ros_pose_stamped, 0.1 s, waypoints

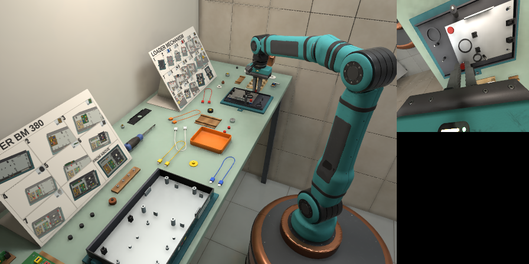R 581 -125 906, 0 0 -100, 93 36 0, 11. Base. Camera -303 898 1613, 64 -49 -59, -60 -80 0
pose: {position: {x: 0.5811, y: -0.1254, z: 0.9059}, orientation: {x: -0.564, y: -0.826, z: 0.001, w: 0.001}}
gripper: {position: 0.0111}
base: {forward: 0.0000, left: 0.0000, turn_left: 0.000}

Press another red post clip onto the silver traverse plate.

pose: {position: {x: 0.5805, y: -0.1256, z: 0.9022}, orientation: {x: -0.566, y: -0.825, z: 0.000, w: 0.001}}
gripper: {position: 0.0002}
base: {forward: 0.0009, left: -0.0003, turn_left: 0.000}
